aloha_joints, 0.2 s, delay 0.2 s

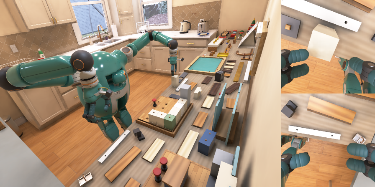R joints 127 94 -100 105 -65 95 -70, 399 -361 278, 1 1 -100, 26 -97 -1, 48, tips 0 -33 131, 12 32 131, -12 32 131. L joints 74 105 -67 117 -77 79 -42, 356 419 130, 0 -1 -100, 29 -96 1, 54, tips 0 38 137, 12 -33 133, -12 -34 133. Torso joints 478. Base. Camera 841 -621 639, -55 66 -51, 81 58 -13
[1.292, 1.832, -1.173, 2.047, -1.342, 1.383, -0.742, 0.43, 0.000, 0.038, 0.137, 0.012, -0.033, 0.133, -0.012, -0.034, 0.133, 2.209, 1.635, -1.744, 1.834, -1.129, 1.655, -1.223, 0.38, 0.000, -0.033, 0.131, 0.012, 0.032, 0.131, -0.012, 0.032, 0.131, 0.478, 0.000, 0.000, 0.000]

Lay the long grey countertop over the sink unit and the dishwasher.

[1.186, 1.933, -1.217, 1.770, -1.274, 1.331, -0.516, 0.40, 0.000, 0.035, 0.135, 0.012, -0.032, 0.132, -0.012, -0.033, 0.132, 2.209, 1.634, -1.744, 1.833, -1.129, 1.655, -1.223, 0.39, 0.000, -0.033, 0.131, 0.012, 0.033, 0.131, -0.012, 0.032, 0.131, 0.478, 0.000, 0.000, 0.000]
